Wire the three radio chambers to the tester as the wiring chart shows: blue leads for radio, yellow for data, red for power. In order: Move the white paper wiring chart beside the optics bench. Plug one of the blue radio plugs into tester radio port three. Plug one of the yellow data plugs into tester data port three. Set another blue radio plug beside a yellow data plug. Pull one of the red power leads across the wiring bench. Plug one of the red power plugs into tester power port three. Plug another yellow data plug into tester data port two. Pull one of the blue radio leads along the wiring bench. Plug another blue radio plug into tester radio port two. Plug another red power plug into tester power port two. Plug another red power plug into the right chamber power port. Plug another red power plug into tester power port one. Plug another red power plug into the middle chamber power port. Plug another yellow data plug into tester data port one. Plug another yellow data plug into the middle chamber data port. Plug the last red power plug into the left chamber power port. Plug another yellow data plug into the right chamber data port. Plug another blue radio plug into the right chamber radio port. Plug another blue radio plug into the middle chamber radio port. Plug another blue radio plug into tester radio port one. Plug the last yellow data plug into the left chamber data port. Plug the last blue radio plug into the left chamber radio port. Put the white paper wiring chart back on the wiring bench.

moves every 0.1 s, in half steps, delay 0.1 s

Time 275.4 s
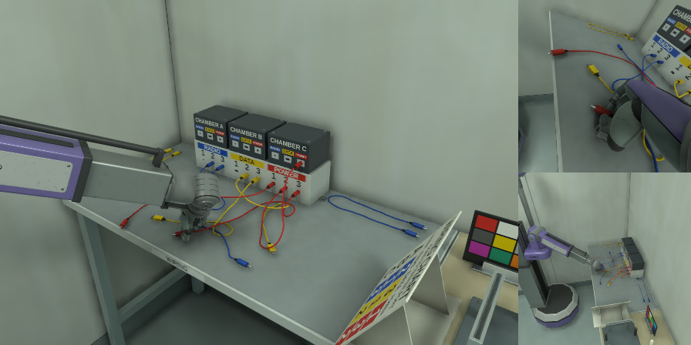C527 R444667484477597491482504598000t518537603i519559603m507534580r491530572l484531562e444608452

R499482497m500499496r500499496l501500496
R501476498t501504498i501495498m500499496r500499496
R501470498t501502499i501497499m500499496r500499496
R501466498m500500497r500500497
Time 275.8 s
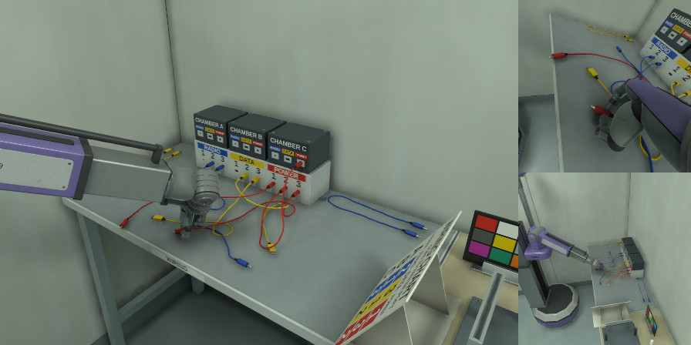C527 R444663484477597491482504598000t518536604i519560604m507532575r492528568l484531558e444604451

R498468499l500500501
R498476499i500496498r500501498l500500502
R498486499
hold
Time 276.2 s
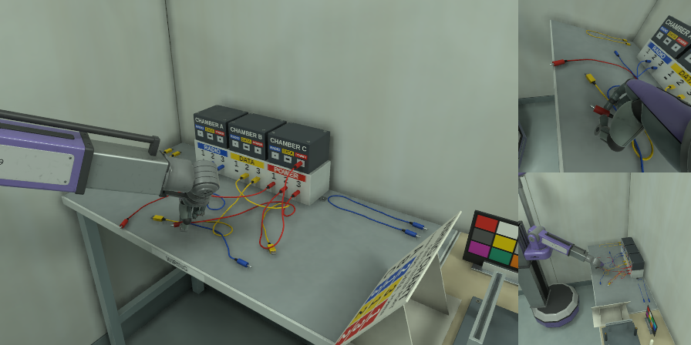C527 R444659484477597491482504598000t518536604i519560604m507533573r492529567l484531558e444600451

hold
hold
R502488501502508501500
R503478502502520501500
R508466505502532501500
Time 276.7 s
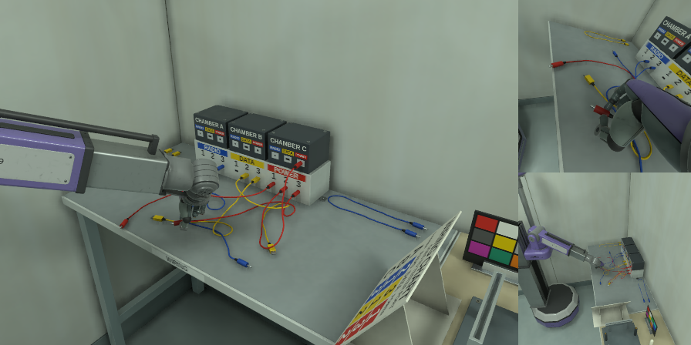C527 R444657485476597493487504599000t518536604i519560604m507533573r492529567l484531558e443599450

R510458511501542503500
R517454518501550503500
R520454524502556501500i501496497m500500501
R527458529502558501500t500503498i501495497m500500499r500500497l500500501
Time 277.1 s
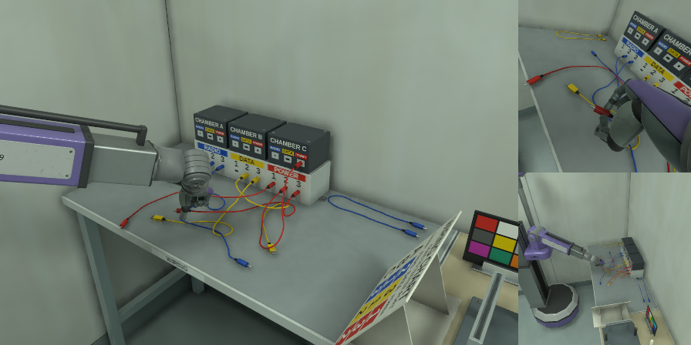C527 R447649488473596501518504598000t518536604i519560604m507533573r492529567l484531558e438592449

R529462532502560501500t500504498i501494497l501500500
R532468536503560502500t500505497m500500498r500500496l500500499
R531472541504560500500t500506497i501493496m500500498
R535476543503560499500t501507496
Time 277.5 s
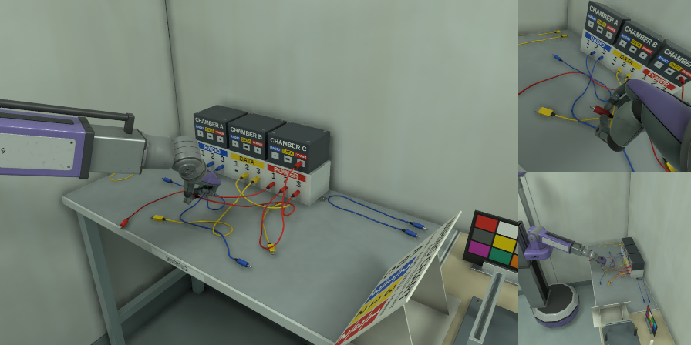C527 R453642495475596513555503583000t517536604i519559604m507533571r492529565l483531557e433587452

R536480544503560499500
R539484548503560499500r500500498
R539486548503560499500t501506497i502493496
R539486550503560499500
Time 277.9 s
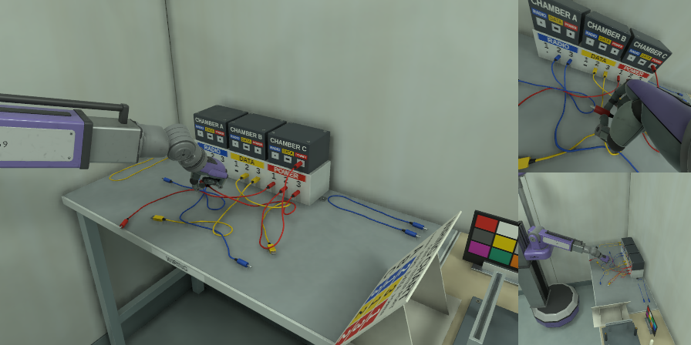C527 R461639505481595523583503556000t518536603i519559604m507533570r492529564l483531557e430585461

R539488550503560499500
R538488552504560498500
R540490553502558497500
R540492553502558497500
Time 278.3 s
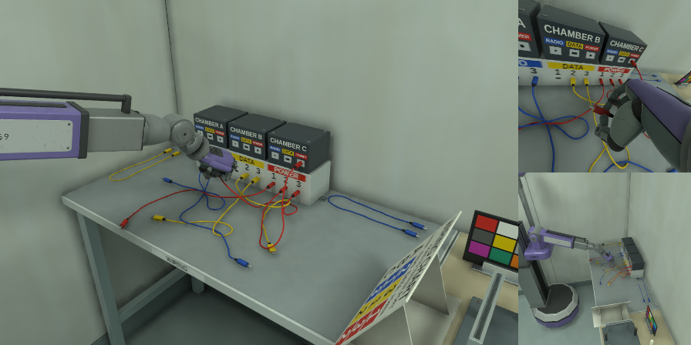C527 R469637515492595530598502520000t518536604i520559604m507533570r492529564l483531557e428584475

R541494554501560498500
R540494553501560498500
R541492554502560497500
R540492556502560497500
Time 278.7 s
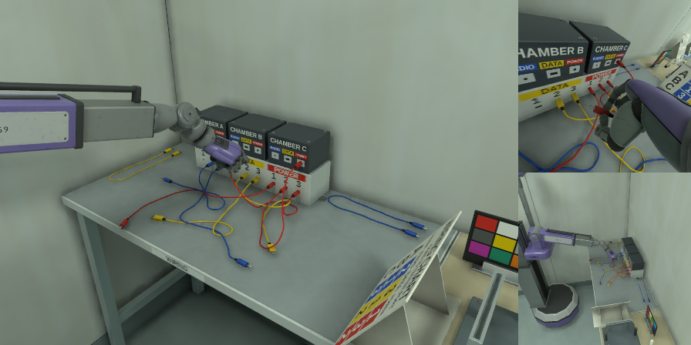C527 R479636527507594533597501475000t518536604i520559604m507533570r492529564l483531557e430584493

R540494553502560497500
R534496547499554497500
R530496542499546497500
R523496531499534497500
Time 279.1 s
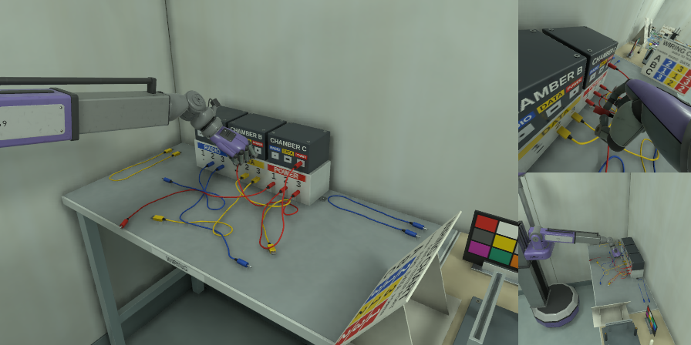C527 R485635535518594529585500447000t518536604i520559604m507533570r492529564l483531557e435584513

R515498521501522498500
R508498510500514500500
R504498505500508500500t501504498i500495497m500500499l501500500
Rt501501499i499497498m500499500l501500501
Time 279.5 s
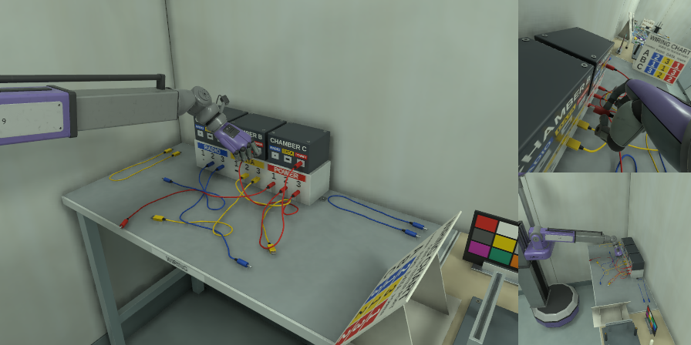C527 R487635538522594527578500437000t518536604i520559604m507533570r492529564l483531557e437584520

Rm500500502r499501499l501500502
Rm500500503r499501500l501500503
hold
hold
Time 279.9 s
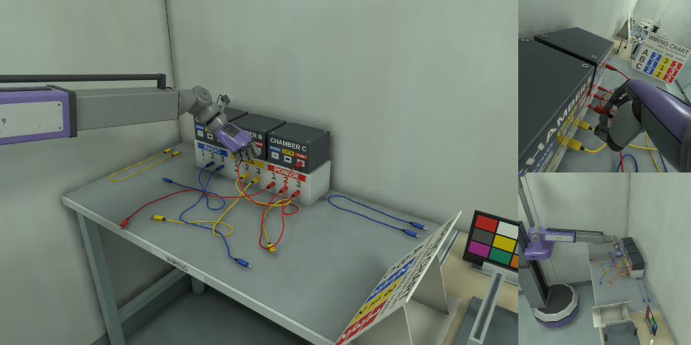C527 R487635538522594527577500437000t519536604i519560604m507532573r492529566l483531558e437584520

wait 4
R503498499499496502500
R506496501495492504500m500501501r500500499l500500502
R508496505494490506500
R508496505495490504500
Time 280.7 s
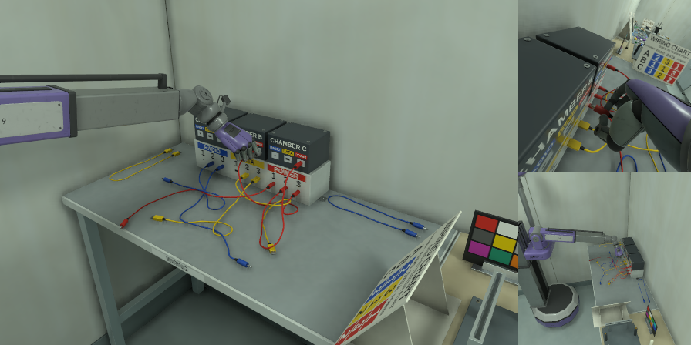C527 R488635539520595525580500439000t519536604i519560604m507533573r492529566l483531559e439584521

R508498505
R507498504499498502500
R504498505
R503498502
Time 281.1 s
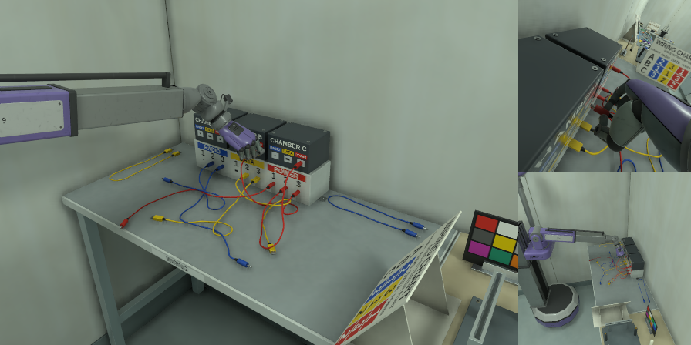C527 R490635540517596524582500442000t519536604i519560604m507533573r492529566l482531559e441583522

R501498503
hold
R501496498
hold
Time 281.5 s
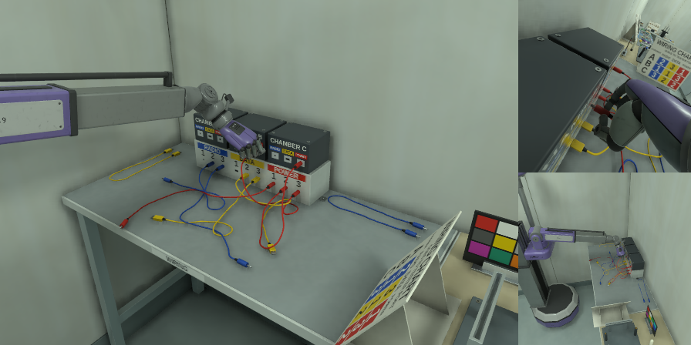C527 R490635541517596524582500442000t519536604i519560604m507533573r492529566l482531559e441583523

R501498498
R500498500
Rt499501500
R502496501
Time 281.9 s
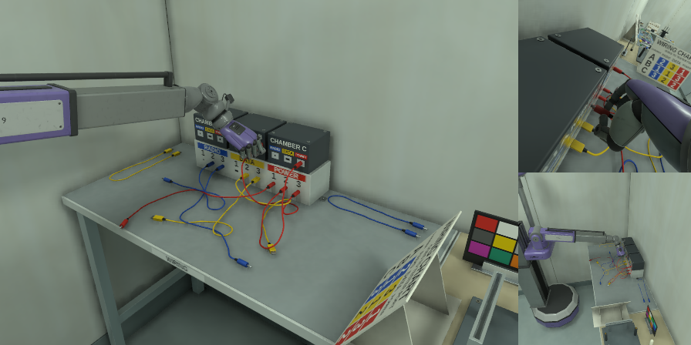C527 R490635541517596524582500442000t518536604i519560604m507533573r492529566l482531559e441583523

hold
hold
Rt500503499i501495497
Rt500504498i501494496m500500498r500500498l501500500
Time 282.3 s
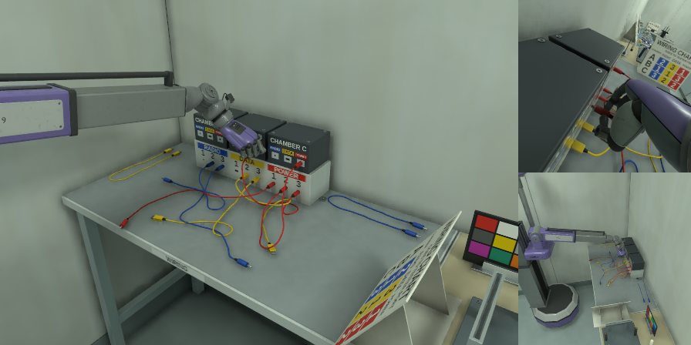C527 R490635541517596524582500442000t517536604i519560604m507533573r492529566l482531559e442583523

Rr500500497l501500499
Rt501505497i501493496m500499498
Rt501506497m500499498
Rt501507497i501492496l501500500
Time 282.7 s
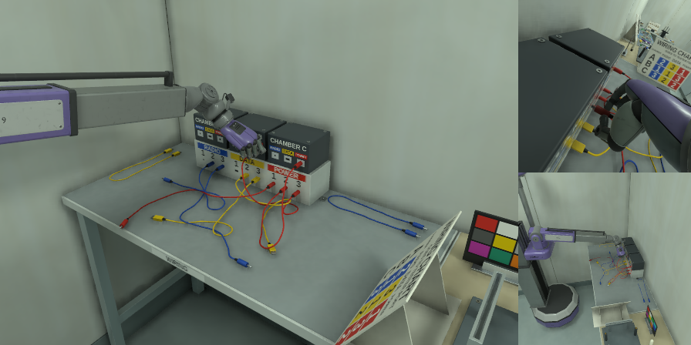C527 R490635541517596524582500442000t517536604i519559603m507532571r492529564l483531557e442583523

Ri502492496
R501498498t501512494i502488493
R503498499t502515491i503486490
R503498502t502515491i501485490
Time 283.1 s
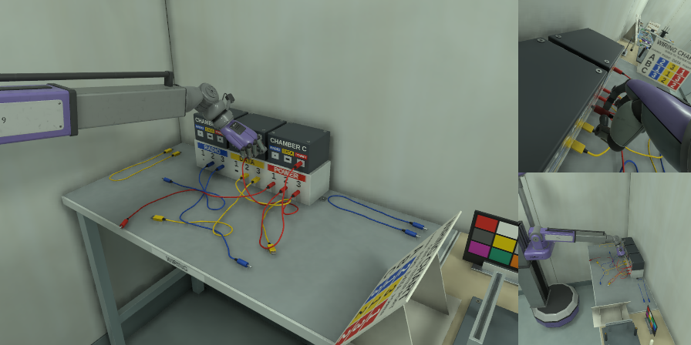C527 R491635541517596524581500442000t518537604i522558603m507532570r492529564l483530557e442583523

R505498508t502515491
R505498510
R507498511
R509500513
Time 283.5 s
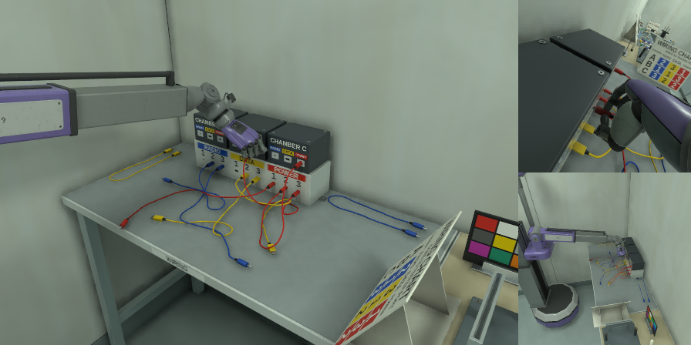C527 R491635542517596524581500442000t516537604i519558603m507532570r492529564l483530557e443583524

R509500515
R508500514
R505500510
R505502508505500496500t505516491i503486491
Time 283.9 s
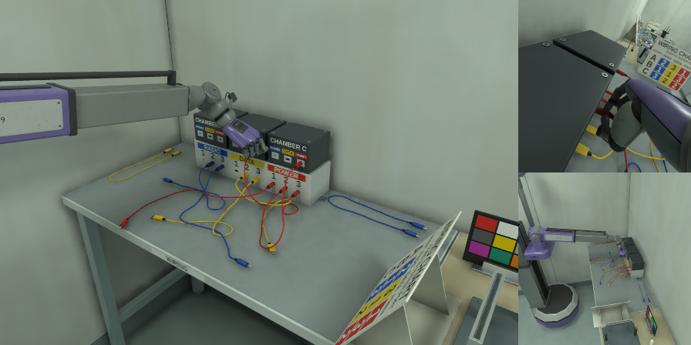C527 R492635543517595525581500442000t515537604i519558603m507532570r492529564l483530557e443584525

R503502507513504491500
R503502507517504487500
R503502507514504490500
R503502507510502492500
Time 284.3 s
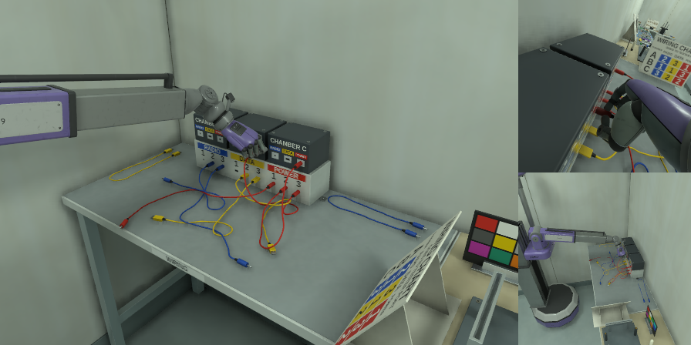C527 R492635543525591533580500439000t515537604i519558603m507532570r492529564l483530557e441586522

hold
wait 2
R502500504t503508495i501493496r500500499
R500500500t501500500i500500501r499500500l499500500
R499498497t500499500i500501500r499500500l499500500
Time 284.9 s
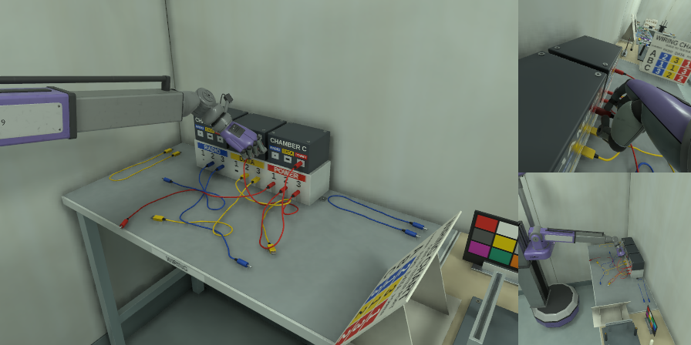C527 R492635543526590534579500439000t515537604i519559603m507532570r492529564l483530557e440586521

R499496497r501500500l501500500
R498494496t500499500r501500500l501500500
R495488492t500498500i500501500
R492474486t499495499i499504500m500500501r499500501l500500501
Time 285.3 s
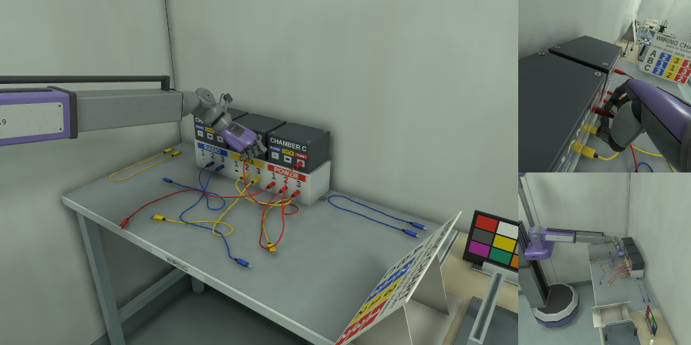C527 R492634543526590534580500439000t515535604i519560603m507532570r493529565l483530557e439585521

R486458482t500498499i499502500m500500503r499500503l500500502
R476452482502498501500t501496500i499504501r499501505l500501505
R463452491503494499500t502494502i499506502m499502509r499501506l500501509
R444446510503488499500t502493500i499507501m499502507r499501506l500501506
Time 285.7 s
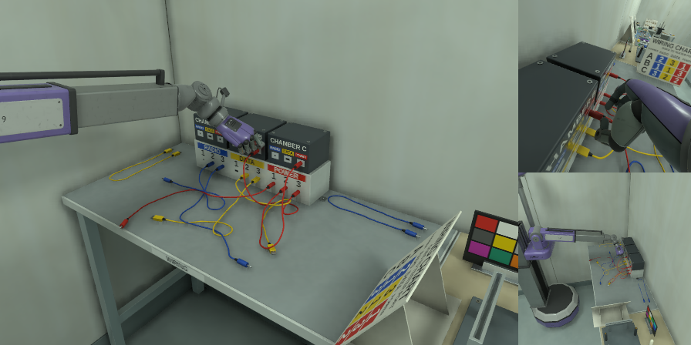C527 R487626541525590535581501441005t516529604i518566604m507532575r492530570l482531562e435578517

R426438527504486500500t501496500i499505501r500502504
R412436539504486500500m500501506r500501503l500501502
R411438544504488500500m500501506r500501503l500501502
R411442548504488500500r500500504l500501505
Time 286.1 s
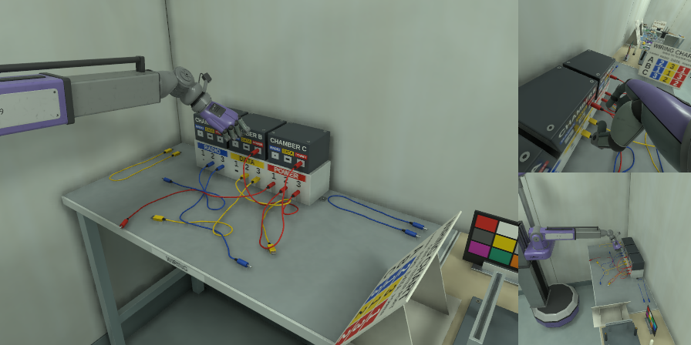C527 R472615548522589539585502448012t517525604i517571605m506534583r491531575l482532566e421568519

R412442551506488501500m500501503
R410446552506486501500m500501502
R413446552504486500500m500502502
R429456543504490500500
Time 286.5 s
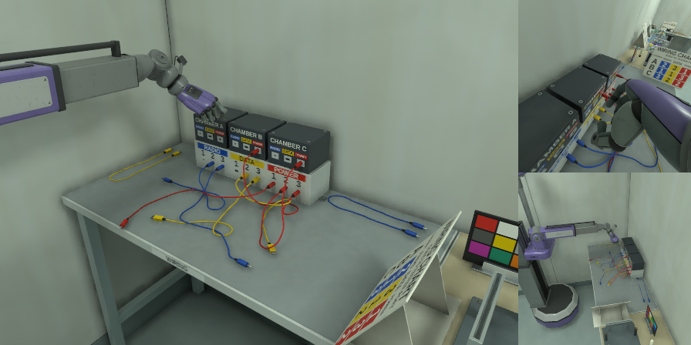C527 R455604559518588544590504456013t517525604i517571605m506536586r492531578l482532570e407560524

R448466531502494501500
R472480515502496501500
hold
hold
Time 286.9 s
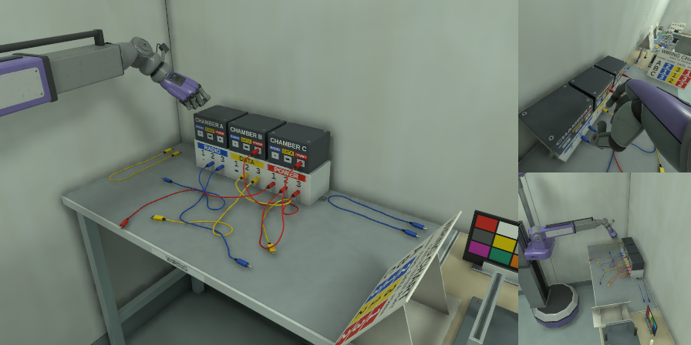C527 R448600563517588545591504458014t517525604i517571605m506537587r492531578l482532570e401556526

hold
hold
hold
B506495500
B516487500
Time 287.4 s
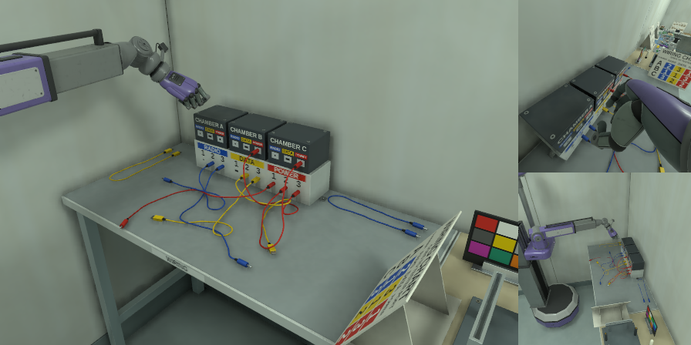C527 R448600563517587545591504458014t517525604i517571605m506537587r492531578l482532570e403556526

B528478500
B538471500
B545465500
B548462500
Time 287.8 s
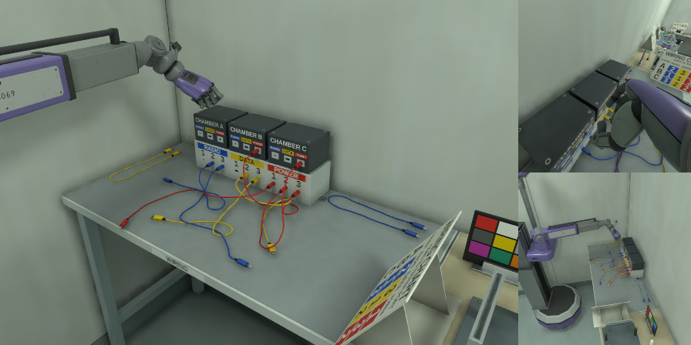C527 R464600565517587546591504458014t517525604i517571605m506537587r492531578l482532570e421556528

B546463500
B543466500
B537471500
B527478500
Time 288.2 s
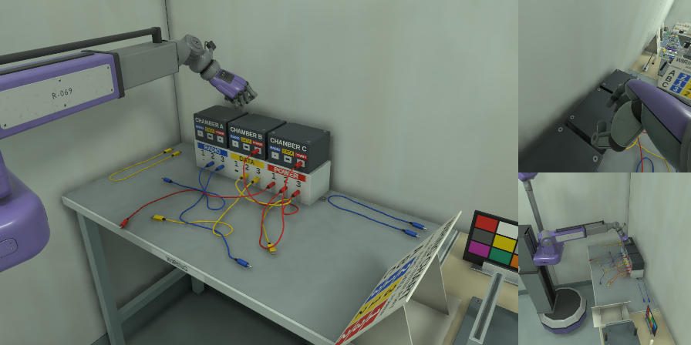C527 R488600568517588545591504458014t517525604i517571605m506537587r492531578l482532570e444556531

B515488500
hold
hold
hold
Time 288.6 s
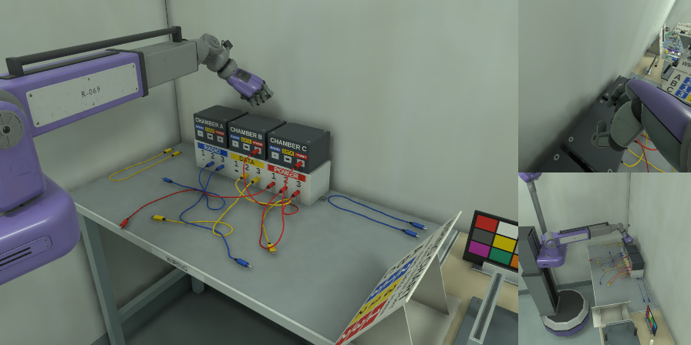C527 R494600568517587546591504459014t517525604i517571605m506537587r492531578l482532570e448556531

R503500499
hold
hold
hold
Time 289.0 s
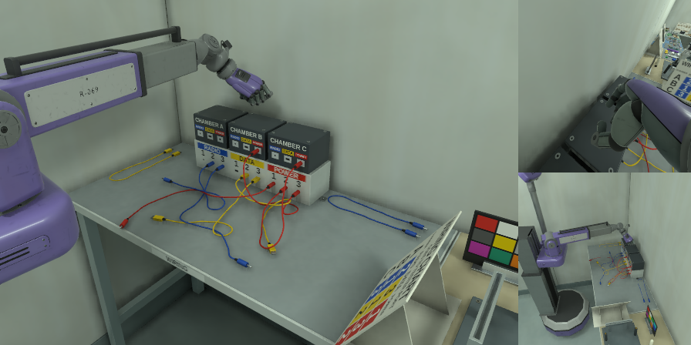C527 R494600569517588545591504458014t517525604i517571605m506537587r492531578l482532570e448556532

R478504498
R451510502503498499500
R418520507
R398526509506498499500
R383532509506496499500
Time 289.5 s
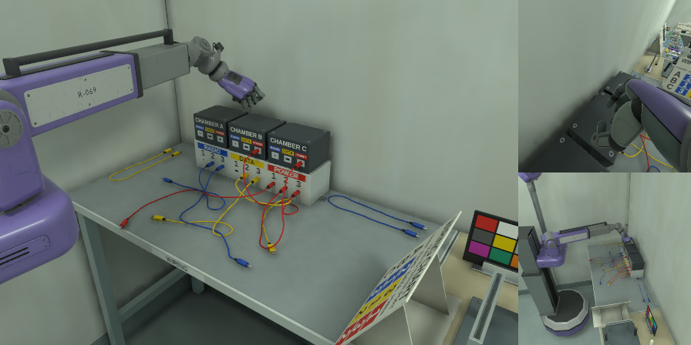C527 R484603570517587547591504459014t517525604i517571605m506537587r492531578l482532570e436560532

R382532511506496499500
R384534515504496500500
R385536518504496500500
R388538520504494500500
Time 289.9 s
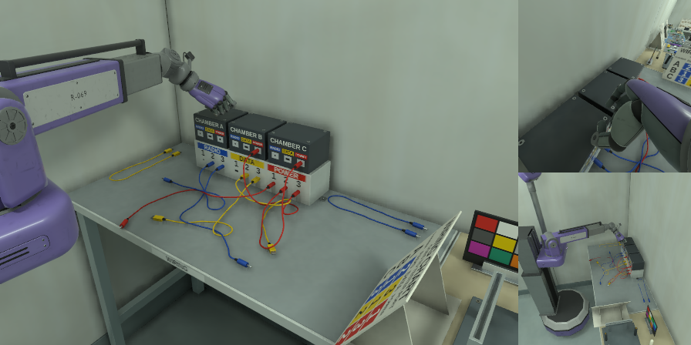C527 R461610573517585550592505462014t517525604i517571605m506537587r492531578l482532570e417566532

R390544525504492500500
R396548534505490503500
R403554541505490503500
R413560549505488503500
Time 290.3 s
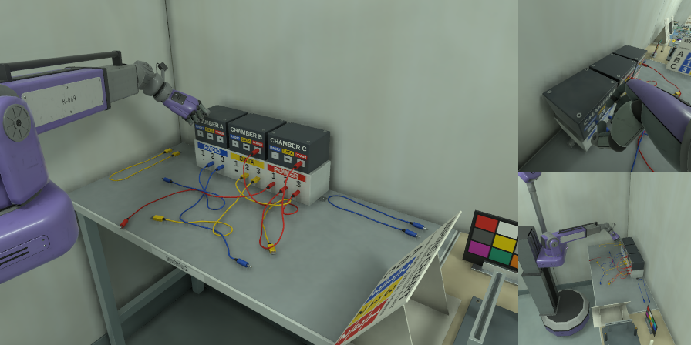C527 R440619580514583554594506466014t517525604i517571605m506537587r492531578l482532570e401575535

R419566558503486502500
R429572564503484502500
R441574567505482503500
R454580570504478505500
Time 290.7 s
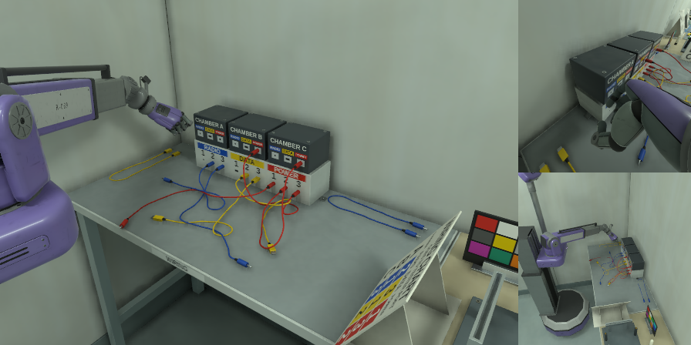C527 R425632592508582557597507475014t517525604i517571605m506537587r492531578l482532570e391587544

R463582571504476505500
R474578564502476504500
R486570553502478504500
R497552536502482504500
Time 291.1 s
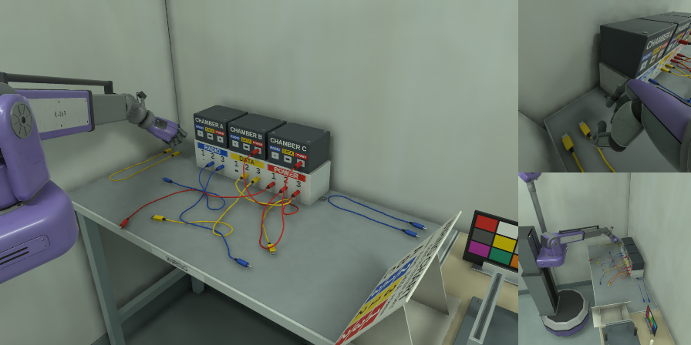C527 R417649605498581559599510490014t517525604i517571605m506537587r492531578l482532570e390601552

R500538523502486504500
R500520512501490503500
R500510504
R503502499
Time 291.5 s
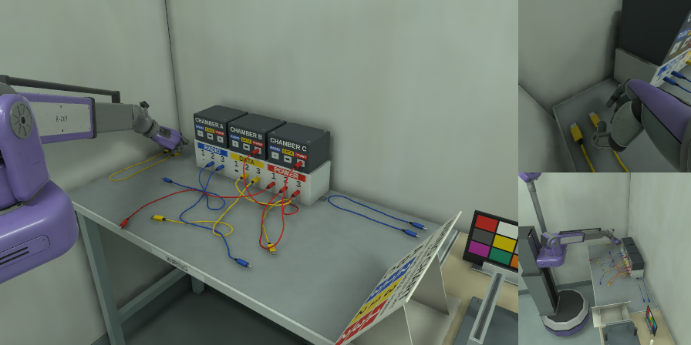C527 R416656610491580559599512499014t517525604i517571605m506537587r492531578l482532570e392606554

hold
R501498498
hold
hold
R497516508502504501500
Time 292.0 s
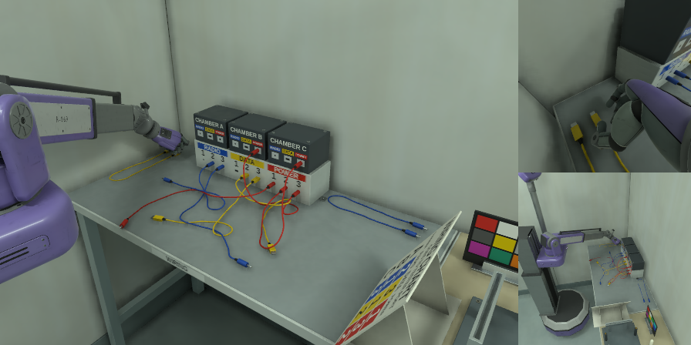C527 R417656610491580559599512499014t517525604i517571605m506537587r492531578l482532570e392606554

R494534517502508501500
R494542520
R498538515
R500530507
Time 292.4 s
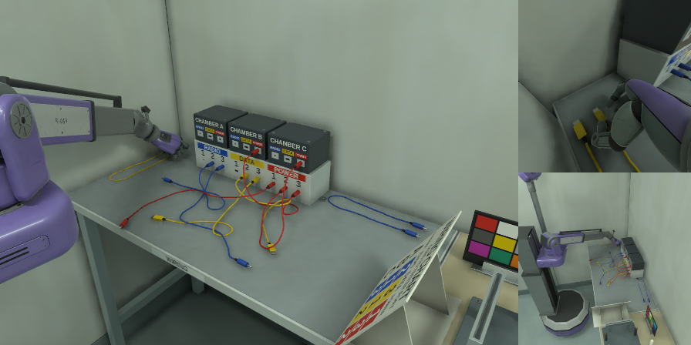C527 R416663613493580559599512495014t517525604i517571605m506537587r492531578l482532570e391613559

R501524503t500502500i500498500
R500516500t501505500i501495500
R500514500l500500501
Ri501495499
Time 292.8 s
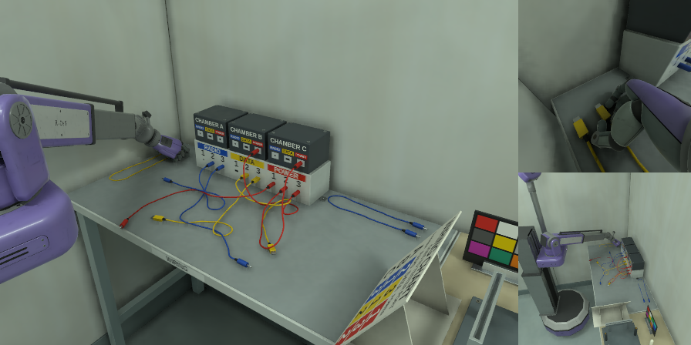C527 R416666614493581559599512495009t517528604i518568606m506537587r491531578l482532570e391615560

Ri501495499
Rt500502500i501495499
Rt499497500i500495499
Rt500500499i500499499m500500499r500500499
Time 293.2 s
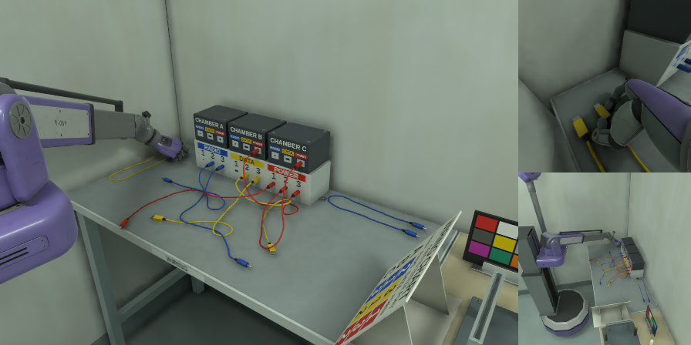C527 R416666614494581558599511495004t518530605i519562605m506537587r491531578l482532570e390615560

Rt500505497i500496497m500498496r500499497l501500498
Rt500509496i501494496m500498496r500499496l502499496
Rt500506497m500498496r501499496
Rt500507498i501493497m500498496r501499496l501499496
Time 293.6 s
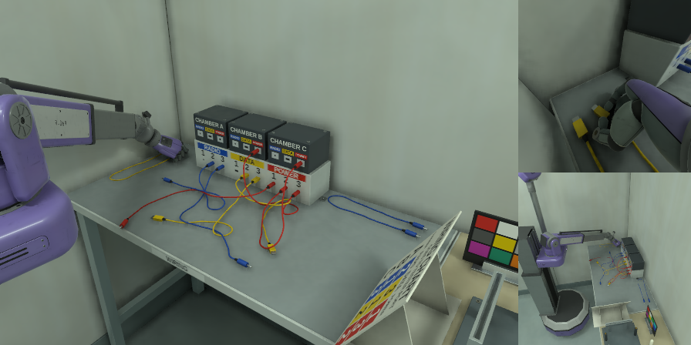C527 R416666614494581558599511495000t518532603i519560603m506535583r491530576l483531567e391615560

Rm500498496r501499496l501499496
Rt500508497i501492497m500499496r500499496l501499496
Rm500499496r500499496l501500497
Rm500499496r500499496l500500497
